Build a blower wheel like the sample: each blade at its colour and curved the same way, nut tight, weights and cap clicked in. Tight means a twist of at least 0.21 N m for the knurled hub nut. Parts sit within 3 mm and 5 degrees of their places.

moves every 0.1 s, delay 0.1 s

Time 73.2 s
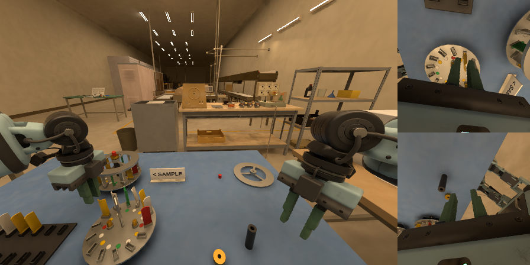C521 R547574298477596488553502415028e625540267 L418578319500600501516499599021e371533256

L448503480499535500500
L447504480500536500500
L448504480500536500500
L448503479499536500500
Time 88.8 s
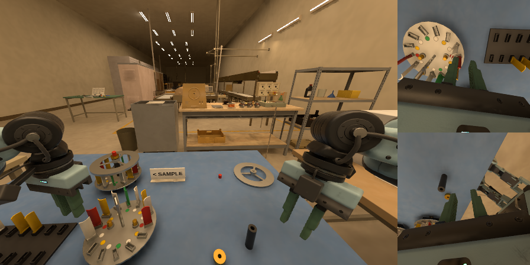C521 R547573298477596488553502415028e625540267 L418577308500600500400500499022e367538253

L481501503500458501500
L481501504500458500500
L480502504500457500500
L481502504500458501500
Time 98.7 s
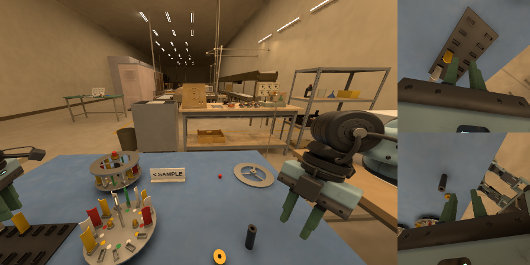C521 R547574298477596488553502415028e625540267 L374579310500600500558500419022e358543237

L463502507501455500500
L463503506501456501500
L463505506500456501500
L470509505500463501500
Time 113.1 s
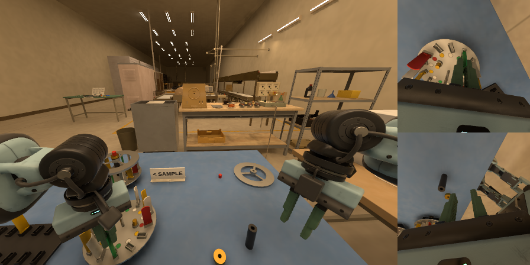C521 R547573298477596488553502415028e625540267 L447587297500600501423501436005e377541265

L500505500
hold
hold
hold
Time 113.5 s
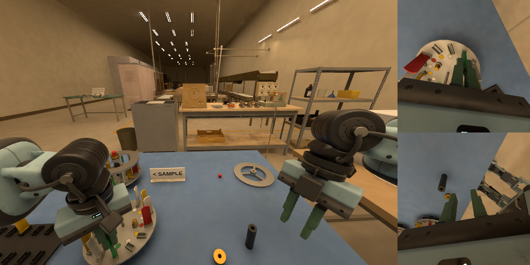C521 R547573298477596488553502415028e625540267 L447588297500600501423501436005e377542265

hold
hold
hold
hold
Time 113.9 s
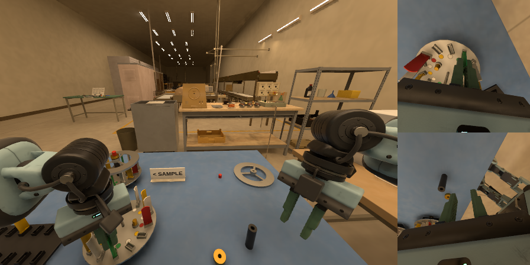C521 R547573298477596488553502415028e625540267 L447588297500600501423501436005e377542265

L500501500500500500514
L500501500500500500509
hold
hold
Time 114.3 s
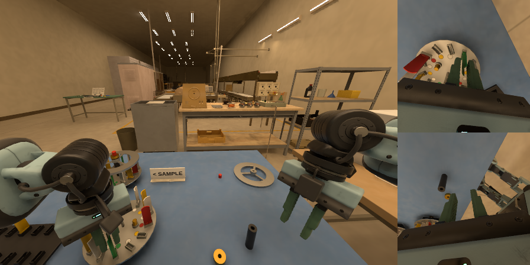C521 R547573298477596488553502415028e625540267 L447588297500600501423501436014e377542265

L500495500
L500484500
L494476501500496500500
L480474504500486500500
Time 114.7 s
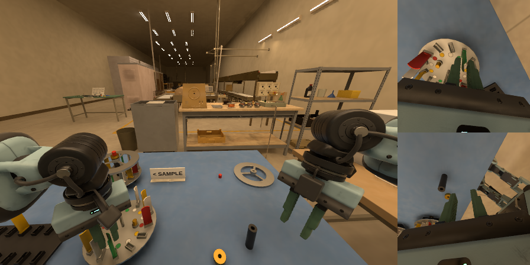C521 R547573298477596488553502415028e625540267 L445581297500600501427501432014e377539265

L465479506499476500508
L452490508499469500500e478497473
L445499509500464500500
L444502508500463501500
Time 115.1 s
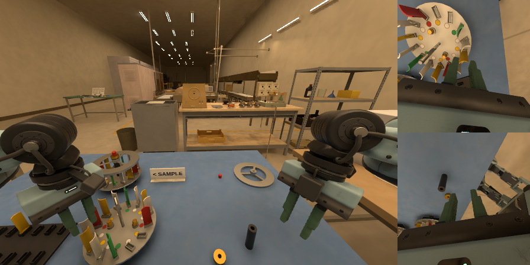C521 R547574299477596488553502415028e625540267 L427577301500600501460501408022e368539254

L444503508500463501500
L445502509500463501500
L445502509500463501500
L444502509500462500500e490504480
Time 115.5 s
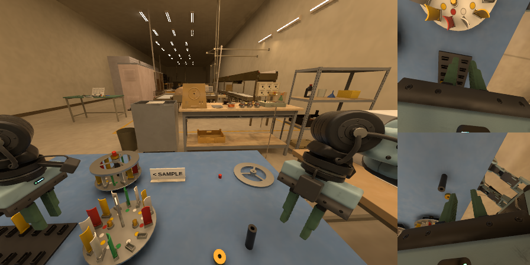C521 R547574298477596488553502415028e625540267 L400578305500600500523500403022e361542243

L444503508500462500500e492503483
L445502509500463501500e494502486
L446502509500464501500e496501490
L444502509500463501500
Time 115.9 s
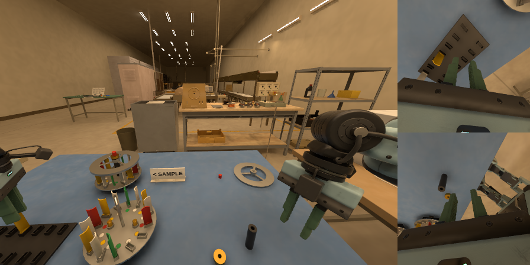C521 R547574299477596488553502415028e625540267 L379579308500600500566499425022e358543237

L444502509500462501500
L445502509500463501500
L446503509500464501500
L448506509501464501500
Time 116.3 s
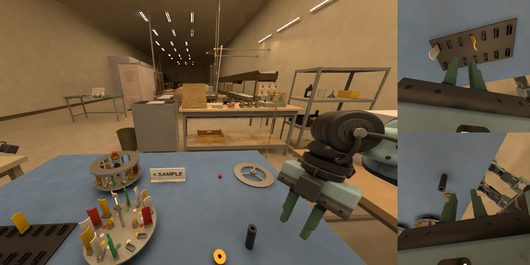C521 R547574299477596488553502415028e625540267 L352580313501600499598499480022e359544238

L456509508501470501500
L472513505500481502500
L487513503500491502500
L496507502
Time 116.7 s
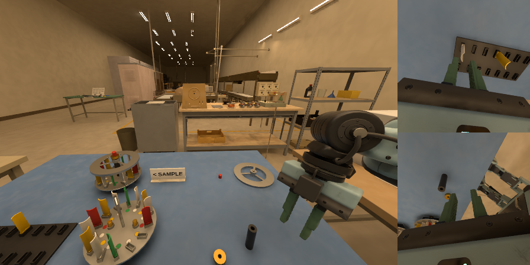C521 R547574298477596488553502415028e625540267 L341585314500600499600500505022e360545241

hold
hold
hold
L500508501501500500500
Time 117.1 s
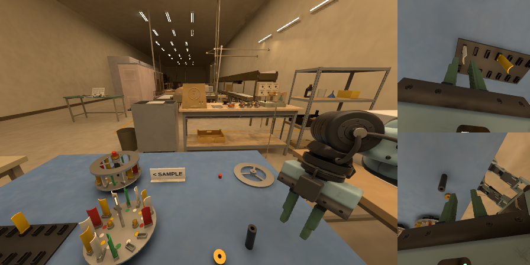C521 R547574299477596488553502415028e625540267 L341585315499600500600501505022e360545241

L500516501
L500520500501500500500
L501519501
L500513500
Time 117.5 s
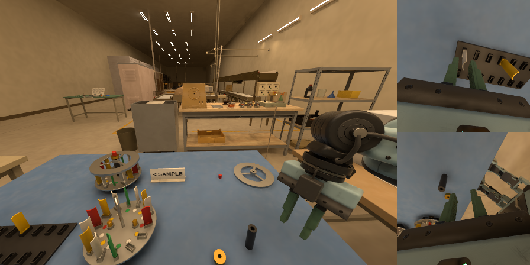C521 R547574299477596488553502415028e625540267 L341594315500600501600500505022e359548240

L500508500500500500478
hold
hold
hold
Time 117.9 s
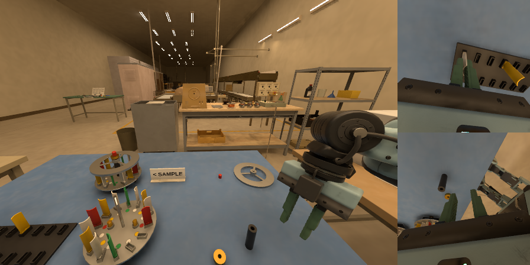C521 R547574299477596488553502415028e625540267 L341595315500600501600500505006e359549240

L500499500
L500494500
Re500501500 L500486500e501492501
L501476500
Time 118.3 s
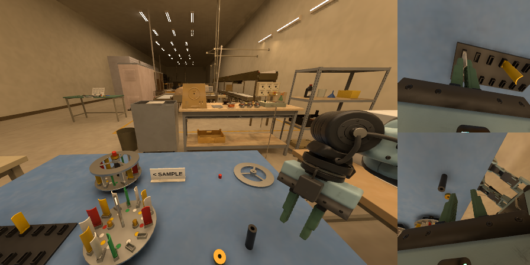C521 R547574298477596488553502415028e625540267 L341592315500600501600500505005e359547240

L505467499500502500500
L518463498500509500500
L532464497499516499500
L544474496499523499500
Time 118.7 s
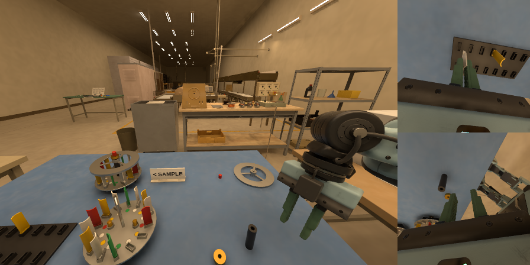C521 R547574298477596488553502415028e625540267 L348577314500600501600501492005e359543240

L552486495499527499500
L554493494499528500500
L555494494500529499500e500497498
L556494493500529499500e502494503
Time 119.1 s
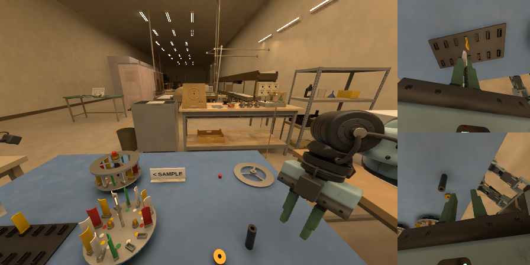C521 R547574298477596488553502415028e625540267 L374572311500600501585501448005e359542238

L556494493499528499500
L556494494499528499500
L556494494499529499500
L556494494500529499500
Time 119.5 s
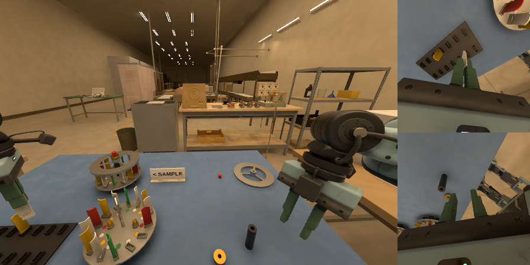C521 R547574298477596488553502415028e625540267 L395569308500600500560500420005e362540243

L556494494500528499500e512491519
L555494494499528499500e515490522
L556493494500528499500e518491525
L556494494500528500500e521489526
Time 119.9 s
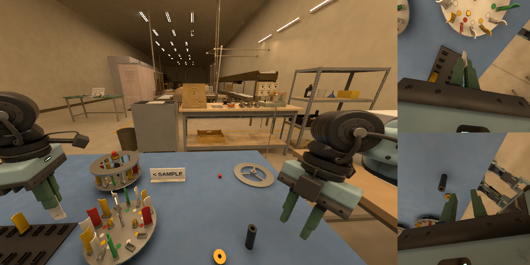C521 R547574298477596488553502415028e625540267 L419567305500600500522500402005e368536253

L556494494500529500500
L555494494500528499500
L555496494500528499500e528487525
L548508494500524500500e527487521
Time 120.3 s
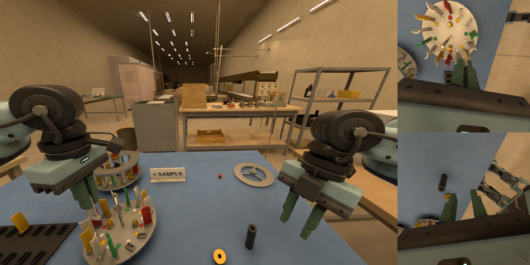C521 R547573298477596488553502415028e625540267 L446565302500600500474500403005e379530265

L539521495500520500500e520497517
L523533497500512499500
L509539499500505499500
L502535500
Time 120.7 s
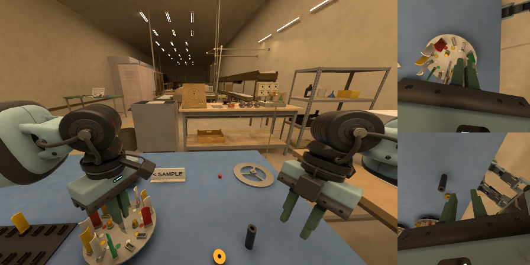C521 R547574298477596488553502415028e625540267 L455579301500600500459500409005e385533270

L500525500500500500500
L500513500
hold
hold
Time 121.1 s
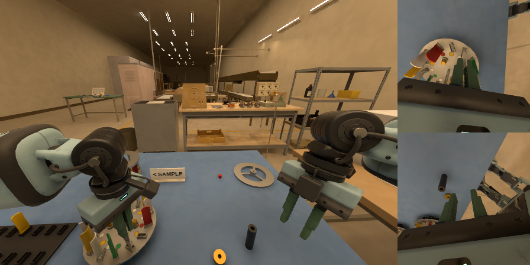C521 R547574298477596488553502415028e625540267 L455584301500600500460500409005e384537271

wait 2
L499502500500501500500
L499505500500502500500
L500506500500502500500
L500506500
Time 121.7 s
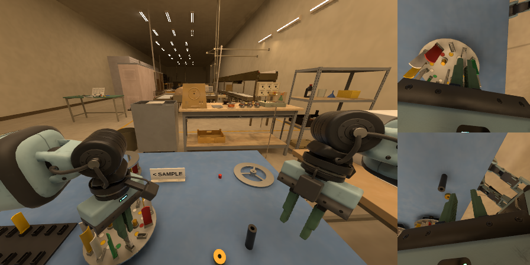C521 R547574298477596488553502415028e625540267 L454585301500600500458500409005e384538271

L500507499
L500508500
L499507500
hold
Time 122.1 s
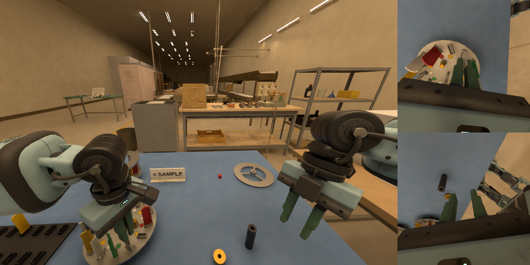C521 R547574298477596488553502415028e625540267 L455588301500600500458500409005e384539271

L500500500
L500500500500500500500
hold
hold
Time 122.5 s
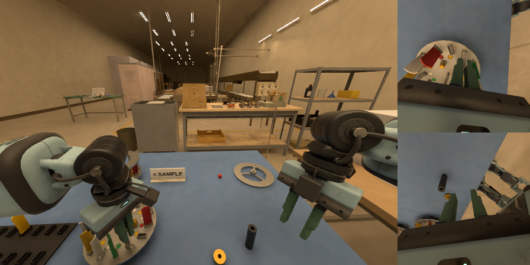C521 R547574298477596488553502415028e625540267 L455588301501600500458500409005e383539271

hold
L500500500500500500514
L500500500500500500509
hold
hold
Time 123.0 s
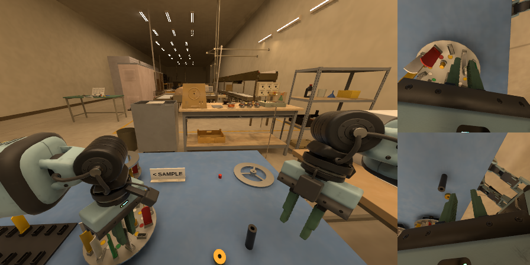C521 R547574298477596488553502415028e625540267 L455588301501600500458500409014e383539271

L500497500
L500488500e502490499
L497479501500498500500
L486475502500490500500
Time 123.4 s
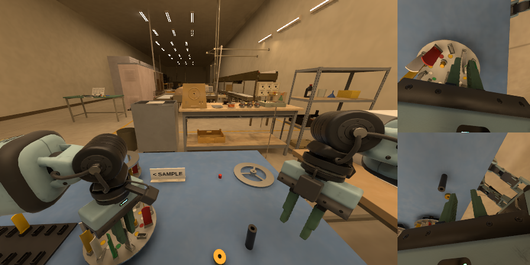C521 R547574298477596488553502415028e625540267 L454585301500600500458500409014e383536270

L473477505500482500508
L460487507500473500500
L451497508500467500500
L447501509500465500500
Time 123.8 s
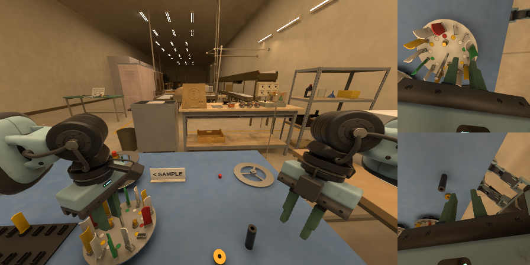C521 R547574299477596488553502415028e625540267 L441577303501600500488500401022e374536261

L447502509500464501500e477505473
L447503509500464501500e482503476
L448503509500464501500e483504476
L448503508500465501500
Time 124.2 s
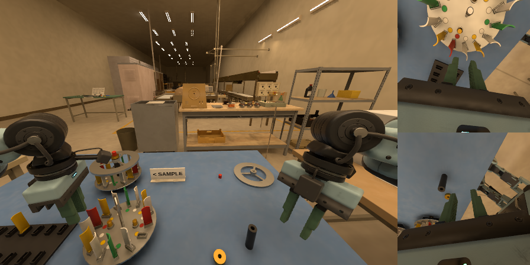C521 R547573298477596488553502415028e625540267 L418578307500600500542500409022e366537250

L447502508500465501500
L448503508500465500500
L448503509500465500500
L448503509500465501500
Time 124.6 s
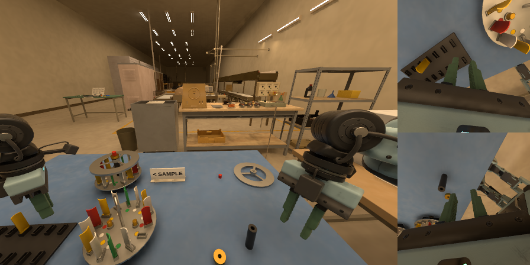C521 R547573298477596488553502415028e625540267 L395579311501600500582500443022e361541243

L450503508500465501500e496501492
L451506508500466501500e498500496
L457509508500471501500e499501498
L471513505500481501500
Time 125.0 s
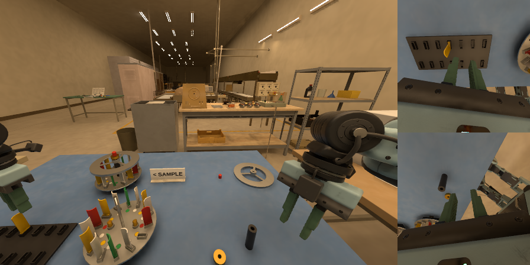C521 R547573298477596488553502415028e625540267 L374581315500600500600500492022e360541241

L486512503501491501500
L496508501
L500502500500500500500
hold
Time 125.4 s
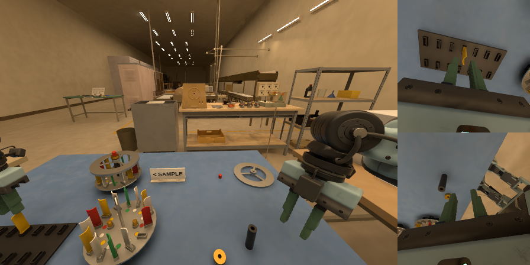C521 R547574298477596488553502415028e625540267 L368585316500600500600500505022e360543240

L500500500500500500500
L500502500
L501509499
L501517499501500500500
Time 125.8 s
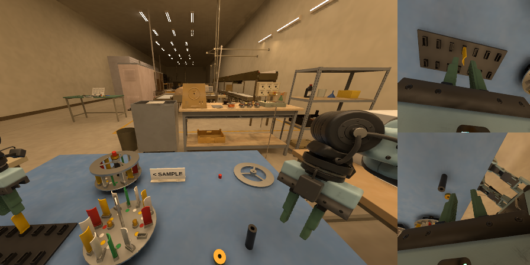C521 R547574298477596488553502415028e625540267 L368587316500600500600500505022e359543240

L500520500
L499518500
L500512500
L500507500500500500478
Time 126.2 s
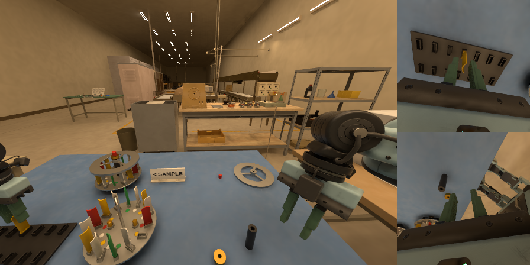C521 R547574298477596488553502415028e625540267 L368595316500600501600500505020e359546239

hold
hold
hold
L500498500
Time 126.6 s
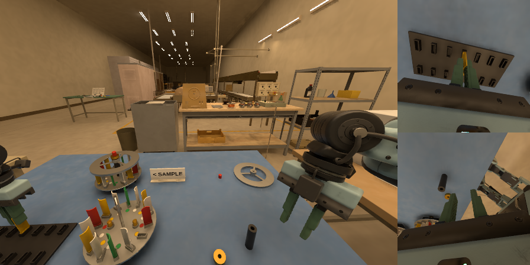C521 R547574298477596488553502415028e625540267 L368595316500600501600500505005e359546239

L500493500
L503486500500501500500
L510479499500505500500
L521474499500510500500
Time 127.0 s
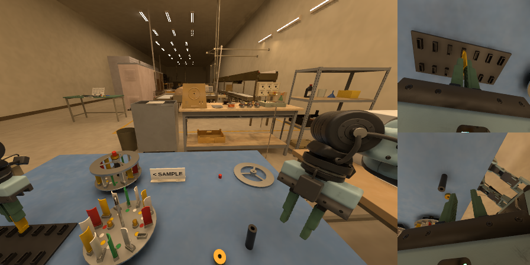C521 R547574298477596488553502415028e625540267 L371588315500600501600500500005e359544239

L534474498500517500500
L544475497500522500500
L548477496499524500500e507487510
L550477496499524499500
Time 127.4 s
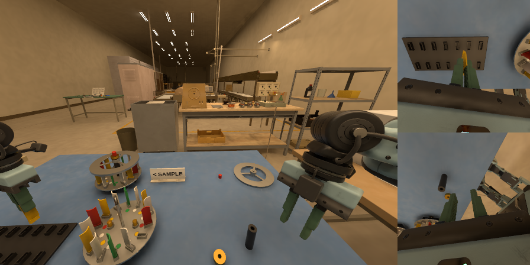C521 R547574298477596488553502415028e625540267 L387578314499600501596501472005e361540243

L550478496500524499500
L550478496500525499500
L549478496499525500500
L550477496499525500500e518483521
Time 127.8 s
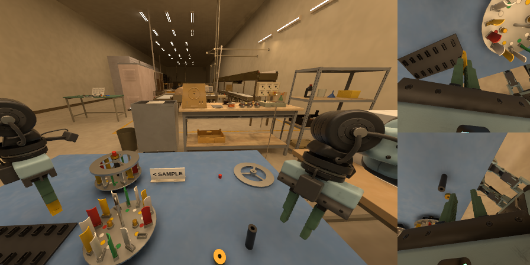C521 R547573298477596488553502415028e625540267 L409569312500600501579500438005e367535251

L549478496500524499500e520483521
L550478496500524499500e522483521
L550479496500525500500
L550477496500525500500
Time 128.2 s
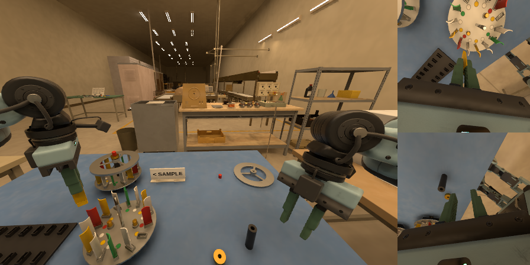C521 R547574298477596488553502415028e625540267 L433558310500600500547501412005e376527260

L550478496500524499500
L549481496500524499500
L548489496500524500500
L543502497500521500500e527494517
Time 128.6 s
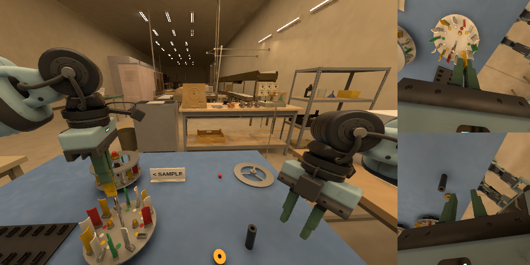C521 R547574298477596488553502415028e625540267 L452551308500600500517500401005e390522270

L528521498500514500500
L512537499500507500500
L503544500
L500544500
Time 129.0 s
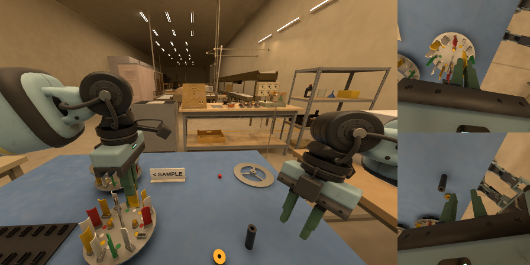C521 R547574299477596488553502415028e625540267 L460565308499600500503500400005e393527274

L500543500
L500541500e494516501
L499532500
L499521500
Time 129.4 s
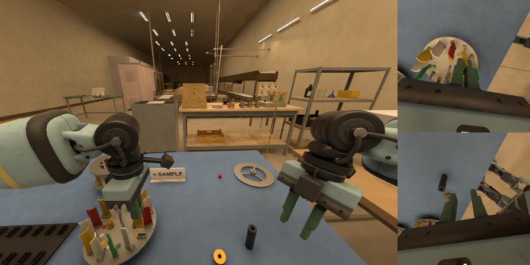C521 R547573298477596488553502415028e625540267 L459581308500600500503500400005e390534275

L500510500
hold
hold
L500502499500501499500
L500505499
